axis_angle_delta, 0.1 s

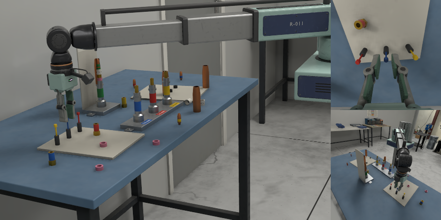R 743 556 920, 0 0 -100, 2 100 0, 23. Camera -205 1782 1388, 43 -85 -29, -90 -44 -5

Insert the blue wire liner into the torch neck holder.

position: 0.0 0.0 -0.1; gripper: 0.0
